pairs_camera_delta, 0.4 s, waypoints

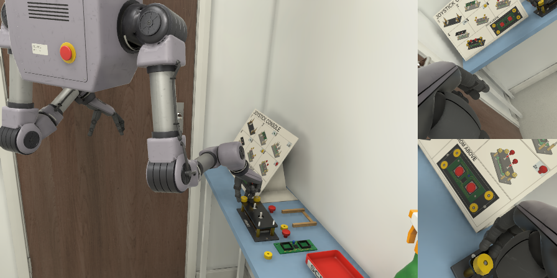R 125 208 1276, -8 94 34, 73 -18 66, 31, tips 15 24 124, 23 70 125, 5 69 125, -11 40 66, -27 38 59. L -400 -25 1379, -6 94 34, -94 7 -34, 96, tips 15 12 123, 26 -105 124, 5 -106 125, -16 -106 122, -40 -102 103. Base. Camera 1484, 6 -94 -34

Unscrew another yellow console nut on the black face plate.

R: position x=+1 y=-1 z=+2 rotation rx=-3.7 ry=+47.6 rz=+16.3 grip=+1 thumb thumb_x=+0 thumb_y=-1 thumb_z=+0 index index_x=+0 index_y=+1 index_z=+0 middle middle_x=+0 middle_y=+0 middle_z=+0 ring ring_x=+0 ring_y=+0 ring_z=+0 little little_x=+0 little_y=+0 little_z=+0 | L: position x=+0 y=+0 z=+0 rotation rx=-0.1 ry=-0.8 rz=-0.1 | base forward=+0 left=+0 turn_left=+0.0
